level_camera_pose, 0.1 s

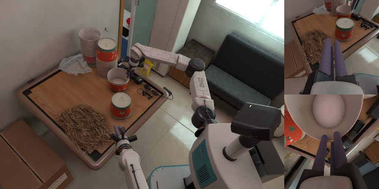R 57 1137 1029, -17 99 -2, -61 -8 79, 22. L 0 1022 522, -28 39 88, 92 -13 36, 12. Camera 1278, 11 79 60, 99 -14 0
R514784507483599498439492579022 L500755381472539588592487536012

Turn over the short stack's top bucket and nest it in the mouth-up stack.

R514784507484599497439492579025
